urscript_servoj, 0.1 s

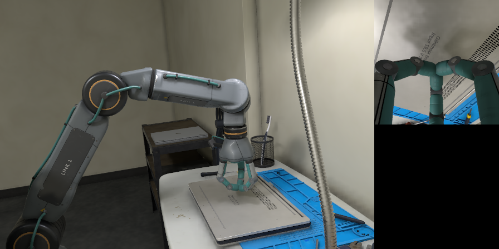R joints 47 27 79 -26 88 -26, 418 -386 53, 0 0 -100, 69 -73 1, 0, tips 0 -8 133, 6 3 135, -7 3 134. Torso joints 180. Camera -351 -745 442, 81 54 -23, 53 -84 -9
servoj([0.8239, 0.4797, 1.3718, -0.4455, 1.5275, -0.4583])
rq_move(255)
set_thumb([0.000, -0.008, 0.133])
set_index([0.006, 0.003, 0.135])
set_middle([-0.007, 0.003, 0.134])
set_torso([0.180])

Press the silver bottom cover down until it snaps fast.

servoj([0.8233, 0.4923, 1.4324, -0.4099, 1.4341, -0.4223])
set_thumb([0.000, -0.007, 0.132])
set_index([0.001, 0.000, 0.131])
set_middle([-0.001, 0.001, 0.131])
